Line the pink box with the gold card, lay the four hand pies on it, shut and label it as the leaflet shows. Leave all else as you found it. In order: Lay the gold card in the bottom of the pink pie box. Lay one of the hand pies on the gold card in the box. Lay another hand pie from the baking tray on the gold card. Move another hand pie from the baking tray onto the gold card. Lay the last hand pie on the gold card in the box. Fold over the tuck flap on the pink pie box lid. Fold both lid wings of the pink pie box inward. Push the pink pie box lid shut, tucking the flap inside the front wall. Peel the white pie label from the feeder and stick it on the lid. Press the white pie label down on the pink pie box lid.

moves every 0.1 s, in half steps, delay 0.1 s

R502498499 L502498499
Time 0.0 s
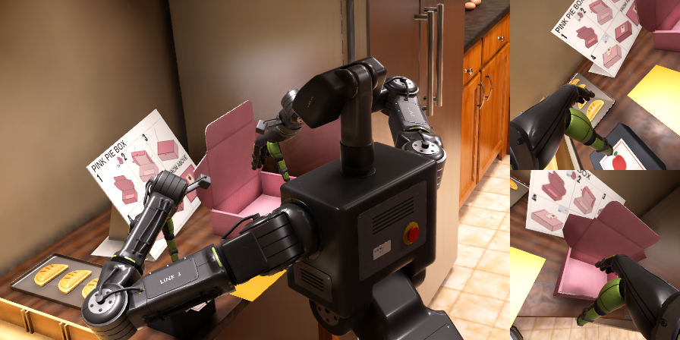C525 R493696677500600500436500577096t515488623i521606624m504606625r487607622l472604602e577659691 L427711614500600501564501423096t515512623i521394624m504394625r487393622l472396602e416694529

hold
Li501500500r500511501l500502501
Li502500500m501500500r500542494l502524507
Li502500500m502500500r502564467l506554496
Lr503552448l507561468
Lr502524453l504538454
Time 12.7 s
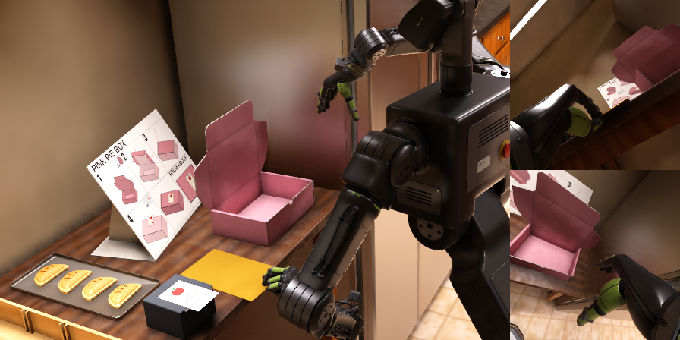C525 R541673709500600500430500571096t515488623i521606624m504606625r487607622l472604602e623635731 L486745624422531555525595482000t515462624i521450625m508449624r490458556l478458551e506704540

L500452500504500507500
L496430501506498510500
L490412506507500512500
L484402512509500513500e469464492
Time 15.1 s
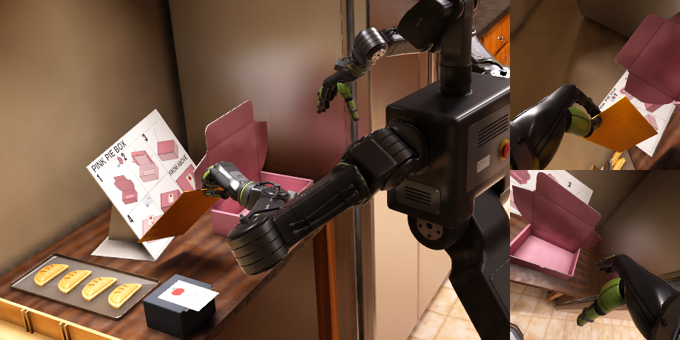C525 R540673709500600500430500571096t515488623i521606624m504606625r487607622l472604602e623635731 L455688642428552545522579443000t514461623i521450625m508449624r490457556l478458551e486663531

L485440525476516481500
L492440525478518480500
L501438527481520477500t502478491
L508438527484522473500e479478532
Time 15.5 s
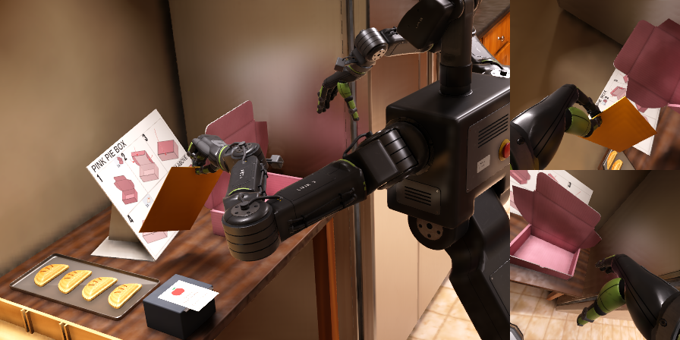C525 R541673709500600500430500571096t515488623i521606624m504606625r487607622l472604602e623635731 L451675648443572540524561425000t514461623i521450625m508449624r490457556l478458551e483658533

L518438527488526468500
L526438527491528463500
L536444528498532460500
L544454528507534458500
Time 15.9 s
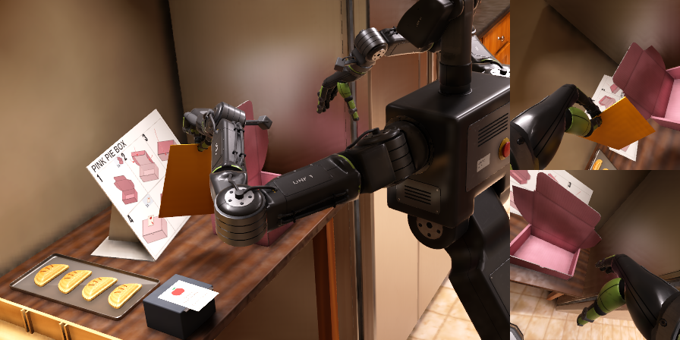C525 R541673709500600500430500571096t515488623i521606624m504606625r487607622l472604602e623635731 L454662654469586540522548415000t514461623i521450625m508449624r490457556l478458551e479654541

L549470527514534460500
L549486527520532462500
L547506527527532466500
L542522528532532471500
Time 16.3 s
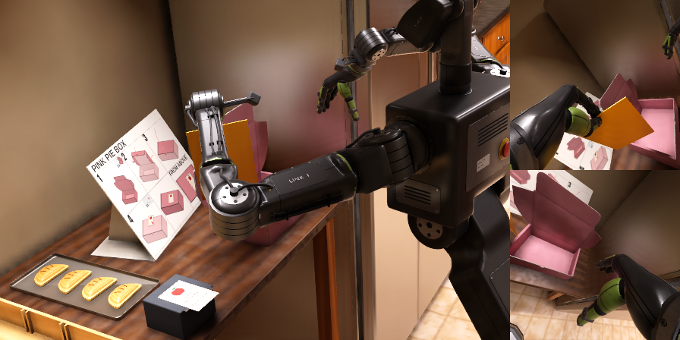C525 R541673709500600500430500571096t515488623i521606624m504606625r487607622l472604602e623635731 L465656661505586551514550414000t514461623i521450625m508449624r490457556l478458551e477655546

L534540529539530477500
L527556532541528484500
L517572531544526491500
L510582534549524496500
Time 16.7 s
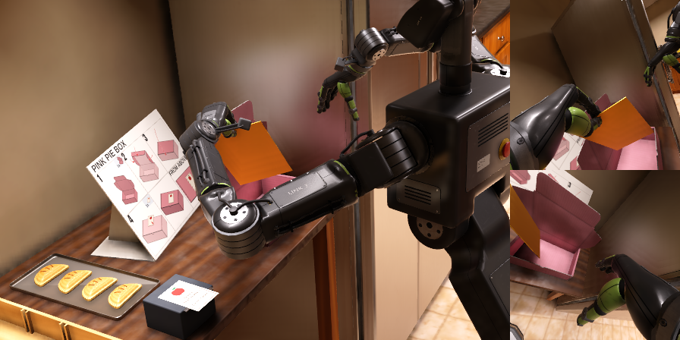C525 R541673709500600500430500571096t515488623i521606624m504606625r487607622l472604602e623635731 L473663668532567567506569428000t514461623i521450625m508449624r490457556l478458551e478668549

L499594535549522500500e559658592
L493604535550520505500e571642616
L490606532546516508500e567602623
L488596532541512511500e549554622
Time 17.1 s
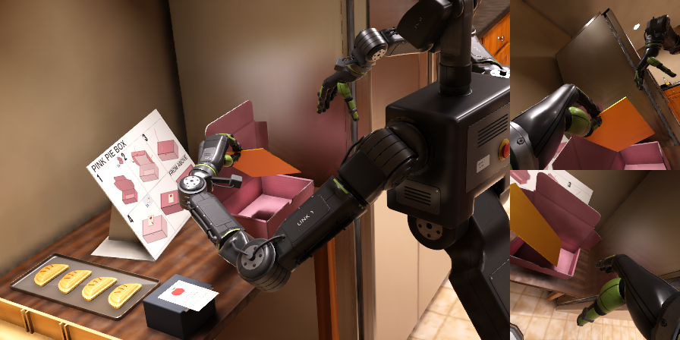C525 R541673709500600500430500571096t515488623i521606624m504606625r487607622l472604602e623635731 L473682676545540580497590457000t514461623i521450625m508449624r490457556l478458551e489699567

L492574525530508510500
L495548517521506507500
L498520508509504504500
hold
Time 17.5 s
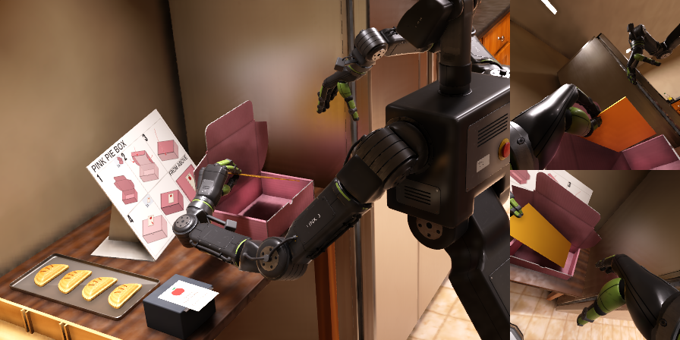C525 R541673710500600500430500571096t515488623i521606624m504606625r487607622l472604602e623635731 L470698681549522584490598480000t514461623i521450625m508449624r490457556l478458551e496706587

L502498499499500502500
hold
hold
L510500511495500503500
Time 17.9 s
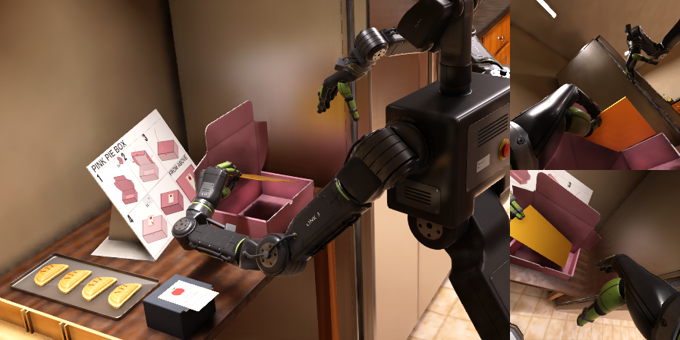C525 R541673709500600500430500571096t515488623i521606624m504606625r487607622l472604602e623635731 L470698682549522584489598482000t514461623i521450625m508449624r490457556l478458551e496706588

L518506525488500505500
L529512541481502510500
L534514550478502513500
L533518548480500511500
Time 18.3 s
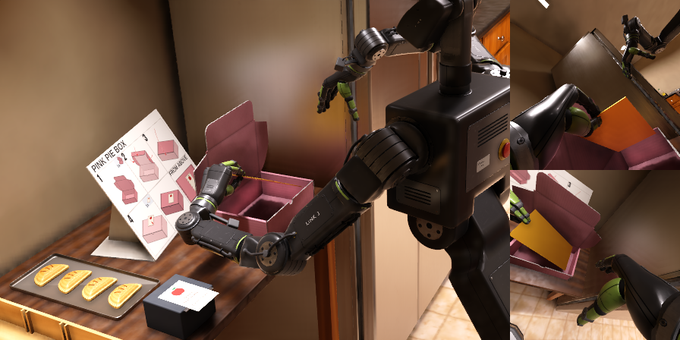C525 R541673709500600500430500571096t515488623i521606624m504606625r487607622l472604602e623635731 L474701687549530582485595474000t514461623i521450625m508449624r490457556l478458551e496705590

L526522536483500508500
L515530521486500507500
L507536506487500509500
L498540491485500509500
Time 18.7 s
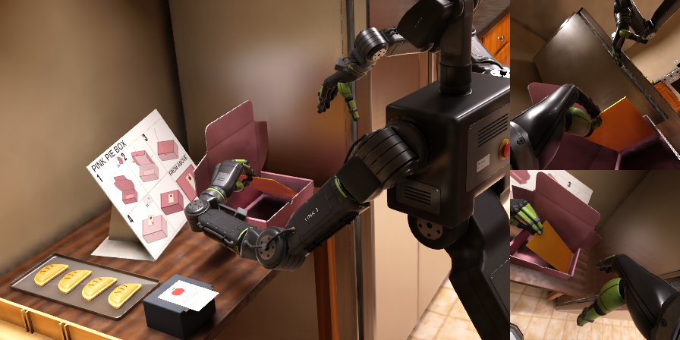C525 R541673710500600500430500571096t515488623i521606624m504606625r487607622l472604602e623635731 L479705695547543577479590463000t514461623i521450625m508449624r490457556l478458551e496705593

L492538482485500511500e488492484
L490534481485500511500e486490484
L494524484487500509500
L498512491493500504500
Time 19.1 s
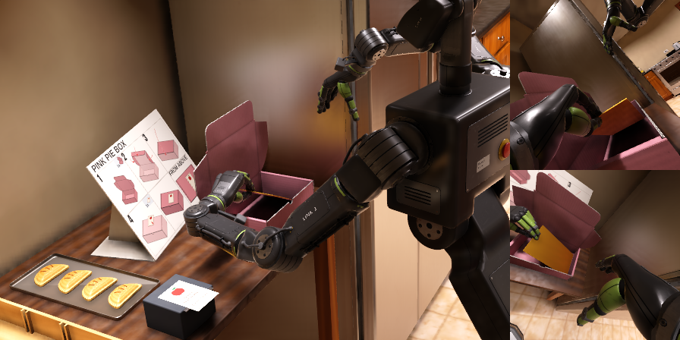C525 R541673710500600500430500571096t515488623i521606624m504606625r487607622l472604602e623635731 L478715693543554572473584453000t514461624i521450625m508450623r490457556l478458551e494704590

L501504496
hold
hold
L498502499493502504500t502483493i500511495m498509494
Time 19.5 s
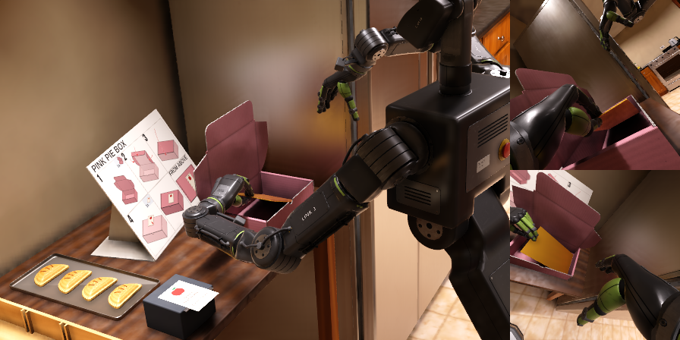C525 R541673710500600500430500571096t515488623i521606624m504606625r487607622l472604602e623635731 L477718691541558570470581450000t514462624i521450625m507450623r490457556l478458551e494703589

L496506501488504507500t501494498i500503498m499503498
L498506501485504511500t500501500i500499500m500499500
L502506501480502511500t499502499i498496500m500496500
L504502501480500513500t499504499i499495500m500495500
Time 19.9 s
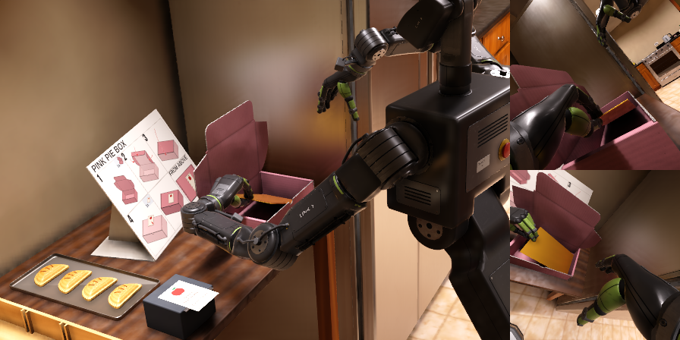C525 R541673710500600500430500571096t515488623i521606624m504606625r487607622l472604602e623635731 L476720692540565564466576445000t514464624i522450625m508450623r490457556l478458551e492701590

L503500503480500513500t500516500i499482501m501481501r500502503l501502502
L503502503480500513500t501529500i501473501m501474502r500501503l501503503
L505504503480500513500t501524501i502473500m501479502r500502507l500501504
L506506502478500513500t501513500m500484501l500501503
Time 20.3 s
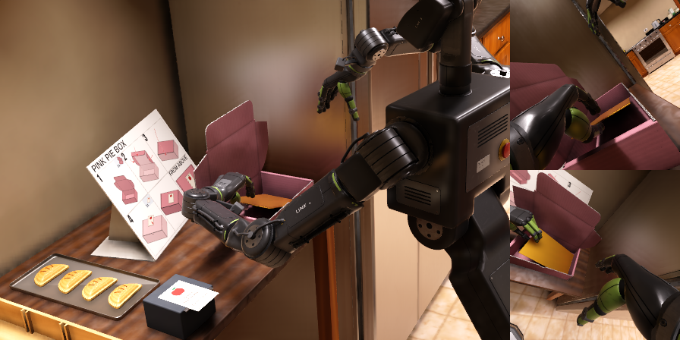C525 R541673709500600500430500571096t515488623i521606624m504606625r487607622l472604602e623635731 L476721692533578554459563434031t514479624i521433626m508433624r490459558l479460553e489698589

L503506503479500511500m499492500r500500504
L503506503480500511500i501498500r500500502l501500502
L503508503480500513500t500501500m498499500r500500502l501500502
L504508501480500513500
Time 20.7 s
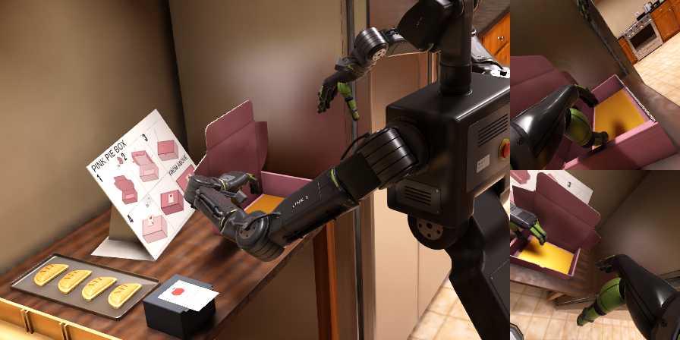C525 R541673710500600500430500571096t515488623i521606624m504606625r487607622l472604602e623635731 L476723692526588541454548425059t515491624i523416625m508417625r490459564l478461556e486694590

L505510503480500513500t500502500r500500502l500500502
L505510503480502513500t500502500e489474518
L505510503480502511500l500500502
L503508503480500511500t500502500
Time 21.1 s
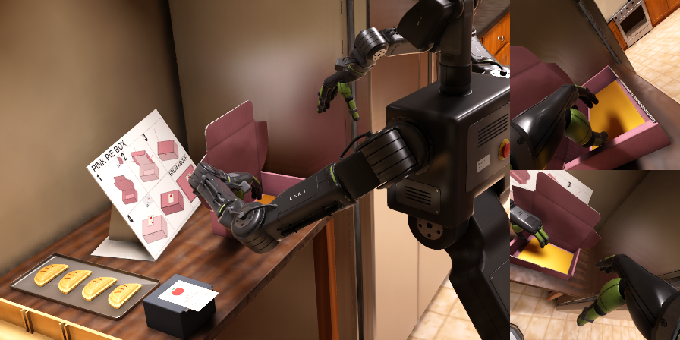C525 R541673710500600500430500571096t515488623i521606624m504606625r487607622l472604602e623635731 L477726693516595526450531419059t515491624i524417625m506417625r490459566l478461559e484689593

L506508502480500511500
L504508501480500513500
L504508501480500513500
L504500501480500511500t500499500
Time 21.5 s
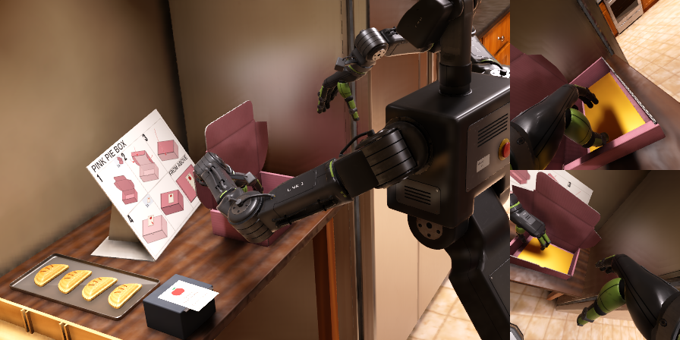C525 R541673710500600500430500571096t515488623i521606624m504606625r487607622l472604602e623635731 L477729693507599512448514416061t515492624i524417625m506417625r490459566l478461560e483685597

L502486501483500510500
L502456501490500506500t500497500
L502432499
L501434498
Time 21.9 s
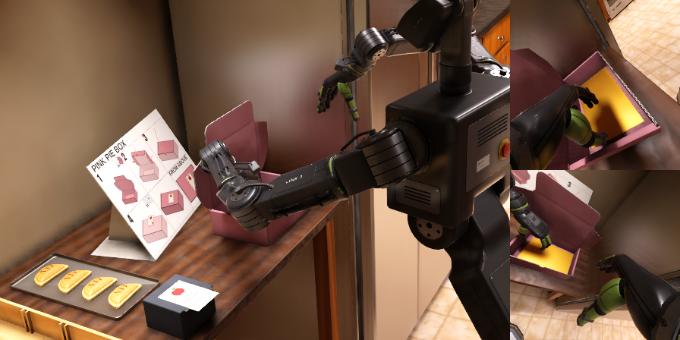C525 R541673710500600500430500571096t515488623i521606624m504606625r487607622l472604602e623635731 L477726693500600500447500415060t515492624i524417625m506417625r490459566l478461560e482681601

L501452498
L501474498
hold
hold
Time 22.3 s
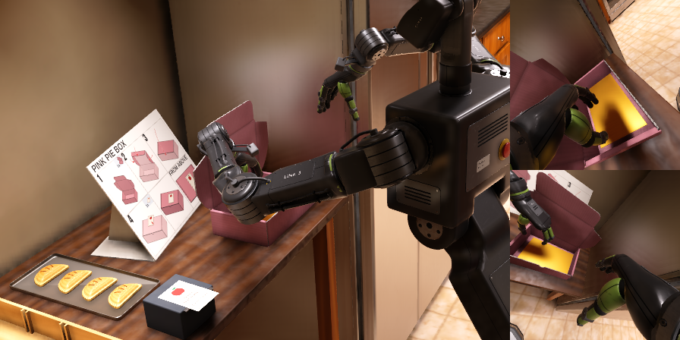C525 R541673709500600500430500571096t515488623i521606624m504606625r487607622l472604602e623635731 L477716693500600500447500415058t515490624i524417625m506417625r490459566l478461560e480677602

hold
hold
hold
L503498497
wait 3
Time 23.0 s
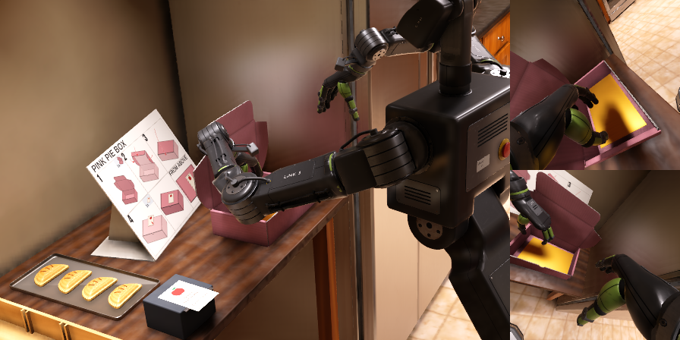C525 R541673710500600500430500571096t515488623i521606624m504606625r487607622l472604602e623635731 L477716693501600500447500415058t515490624i524417625m506417625r490459566l478461560e480677601

R509488490 L503488482500496500500t500501500i500499500m500499500
R519478482 L501476463500490500500
R531464469 L500458438499482502500
R538452458 L498444419499474502500m500499500
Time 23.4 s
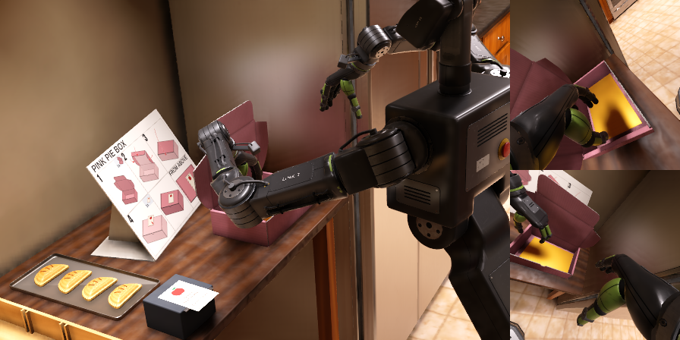C525 R543670707500600500430500571096t515488623i521606624m504606625r487607622l472604602e623634731 L477713688500600500452500412059t515491624i524416625m506416625r490459566l478461560e479677597

R541448455 L498434402500468500500e476472395
R540450459 L498430394501466498500
R530462471 L499426390500466500500
R522476481 L499426390498466499500
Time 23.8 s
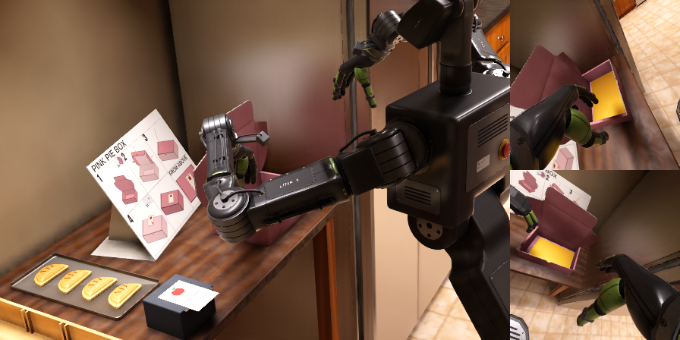C525 R550661699500600500430499571096t515488623i521606624m504606625r487607622l472604602e625628729 L476701670500600501471500404060t515491624i524416625m506416625r490459566l478461560e474672574

R511488490 L499428392498466499500
L499426392499466498500
L501426391499466498500
L499424390498464499500
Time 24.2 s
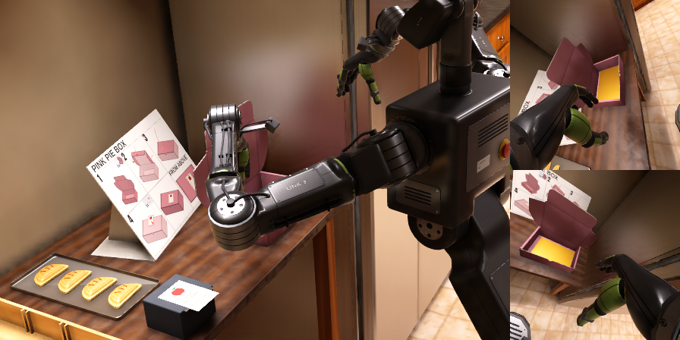C525 R553658697500600500430500571096t515488623i521606624m504606625r487607622l472604602e626626729 L476684644500600501499501400060t515491624i524416625m506416625r490459566l478461560e476662551

L499424390498464499500
L501424391500466500500
L501424391500466500500
L499424392498466499500
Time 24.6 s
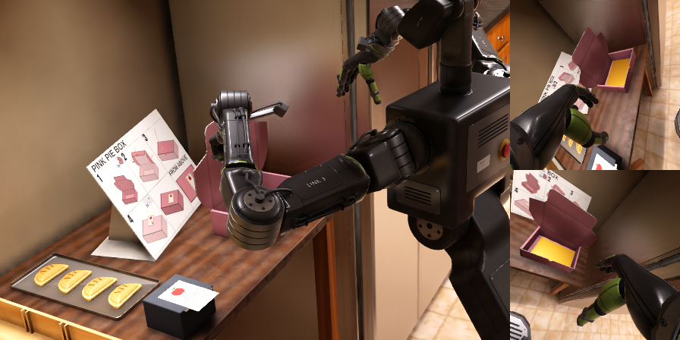C525 R553658697500600500430500571096t515488623i521606624m504606625r487607622l472604602e626626729 L476669620500600501525501403060t515491624i524416625m506416625r490459566l478461560e486650528

L499424390498464499500
L499424392498464499500e578468438
L501424391498466499500e573482449
L501426393500466500500e569490458
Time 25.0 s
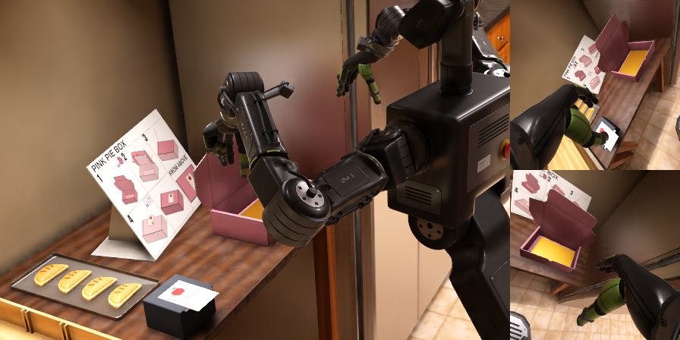C525 R553658697500600500430500571096t515488623i521606624m504606625r487607622l472604602e626626729 L475654597500600500550500413060t515491624i524416625m506416625r490459566l478461560e504640512

L501432401500468500500
L501440416498474499500
L500454438499480498500
L500470461499488498500
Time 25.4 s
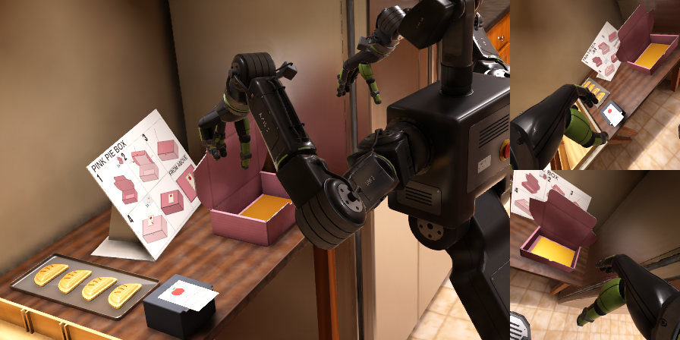C525 R553658697500600500430500571096t515488623i521606624m504606625r487607622l472604602e626626729 L475641577500600500567501426060t515491624i524416625m506416625r490459566l478461560e517638505

L501484482498494499500
hold
L500498500500500500500
L501498502
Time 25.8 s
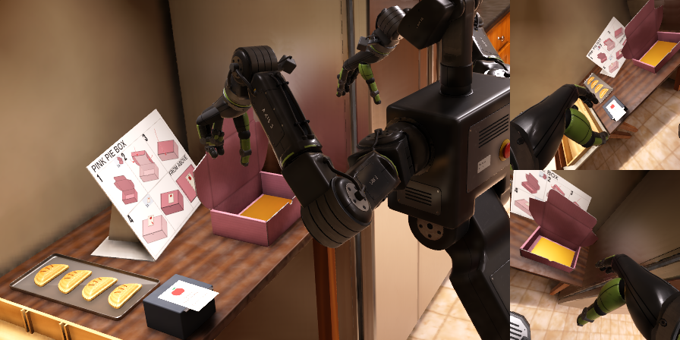C525 R553658697500600500430500571096t515488623i521606624m504606625r487607622l472604602e626626729 L475638573500600500570500429060t515491624i524416625m506416625r490459566l478461560e519637504

hold
hold
R504498501 L503498503
R505498503 L503498505
hold
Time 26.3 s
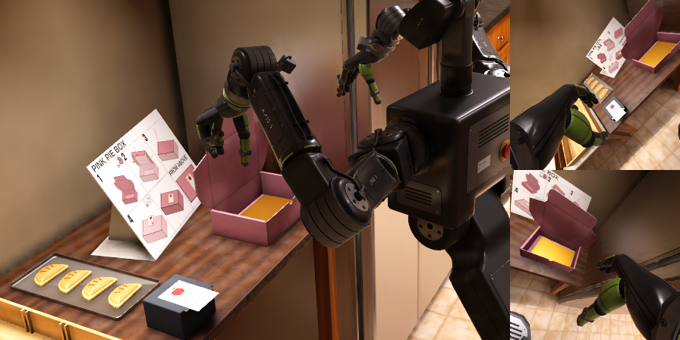C525 R553658697500600500430500571096t515488623i521606624m504606625r487607622l472604602e626626729 L475638573500600500570500429060t515491624i524416625m506416625r490459566l478461560e519637504

R504498501
R502498501
hold
B500502498
B500508492
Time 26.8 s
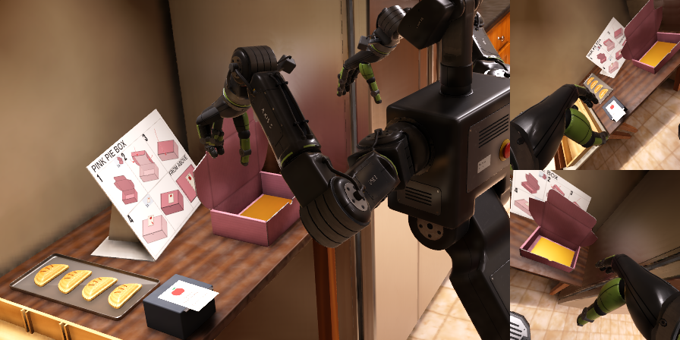C525 R553658697500600500430500571096t515488623i521606624m504606625r487607622l472604602e626626729 L475638573500600500570500429060t515491624i524416625m506416625r490459566l478461560e519637504

B501518482
L497500497 B501528472
B502537463
B503544455
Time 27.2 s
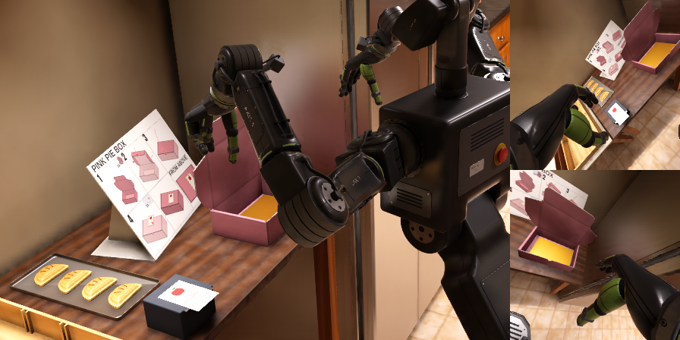C525 R553658694500600500434500575096t515488623i521606624m504606625r487607622l472604602e627626723 L468638576500600500566500424060t515491624i524416625m506416625r490459566l478461560e508637503

B504550449
B504555444
B504557442
B504558441
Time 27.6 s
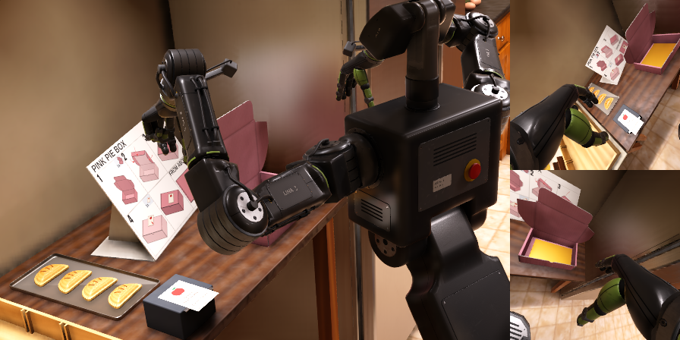C525 R549658685500600500447500585096t515488623i521606624m504606625r487607622l472604602e627626704 L446638582500600500553500415060t515491624i524416625m506416625r490459566l478461560e478637504

B504556443
B504553446
B504548451
B503543457
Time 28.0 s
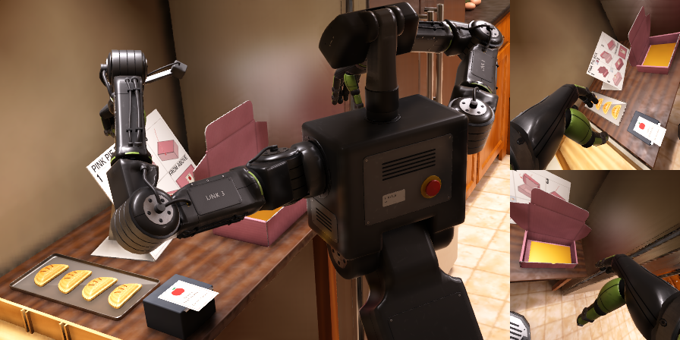C525 R544657677500600500462500592096t515488623i521606624m504606625r487607622l472604602e625626682 L425638592501600500538500408060t515491624i524416625m506416625r490459566l478461560e443637511

B502535465
B501525474
B501515484
hold
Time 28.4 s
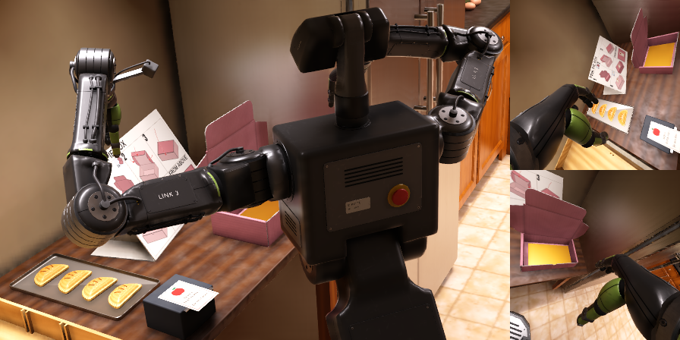C525 R540658673501600500471500596096t515488623i521606624m504606625r487607622l472604602e621626668 L414638600501600500529500404060t515491624i524416625m506416625r490459566l478461560e422636518

hold
hold
hold
hold
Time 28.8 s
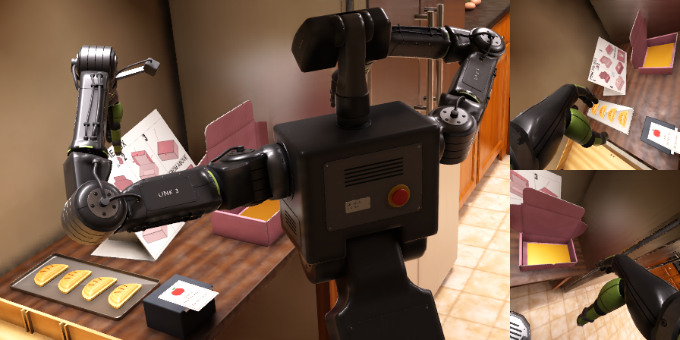C525 R542658673500600500471500596096t515488623i521606624m504606625r487607622l472604602e621626667 L415638601500600500529500404060t515491624i524416625m506416625r490459566l478461560e420636519

hold
hold
hold
hold
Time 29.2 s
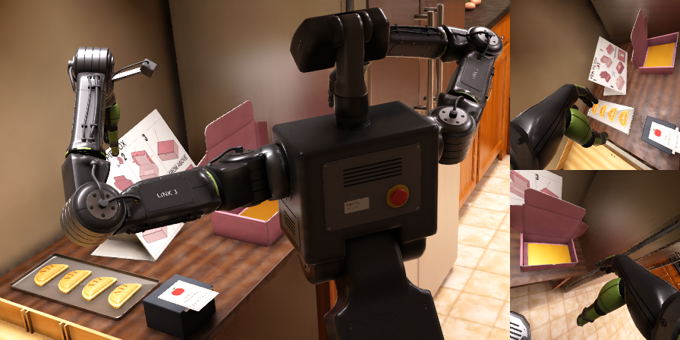C525 R540658673500600500471500596096t515488623i521606624m504606625r487607622l472604602e620626667 L414638600501600500529500404060t515491624i524416625m506416625r490459566l478461560e420637519

L498512508502494501500
L490530516506488502500
L477554525512478503500
L469574531516470502500
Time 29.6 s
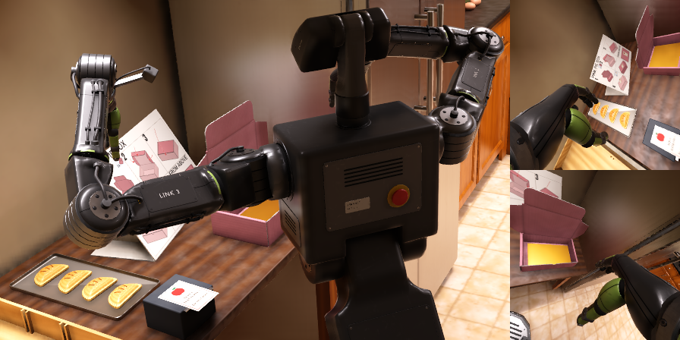C525 R541658673500600500471500596096t515488623i521606624m504606625r487607622l472604602e620626667 L412643603500600503535503406060t515491624i524416625m506416625r490459566l478461560e421637517

L459592531516466500500
L454604525516464500500
L450610516513462499500
L450614508511464499500
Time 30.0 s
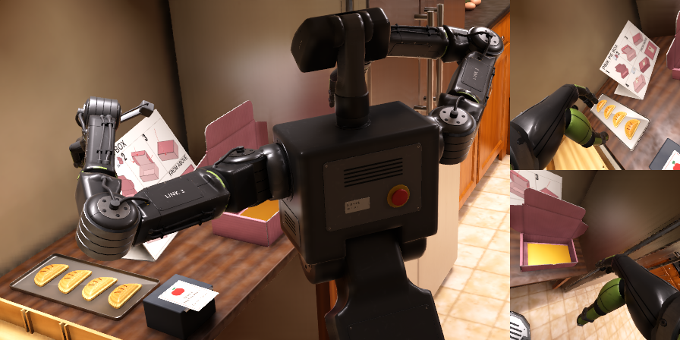C525 R541658673500600500471500596096t515488623i521606624m504606625r487607622l472604602e620626667 L403663610498599514557512419060t515491624i524416625m506416625r490459566l478461560e427639511

L454616503507464498500e501504498
L459618500505466497500e486512513
L468620502499466498500e471514525
L478622507495466497500e458516541
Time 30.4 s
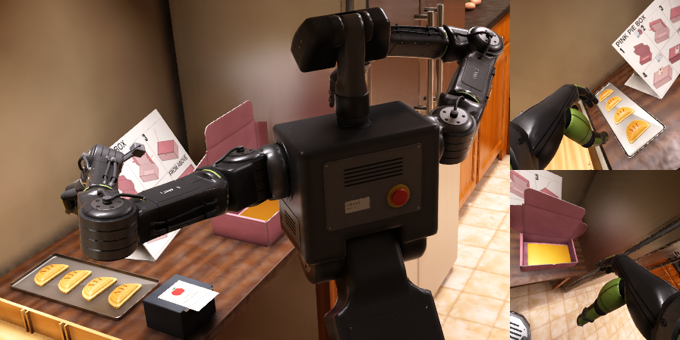C525 R541657673500600500471500596096t515488623i521606624m504606625r487607622l472604602e620626667 L393689610498598517576513437060t515491624i524416625m506416625r490459566l478461560e427639510

L494622517489466495500e442524564
R502498501 L509618527485466494500
L523602539485468496500
L531582541484474498500
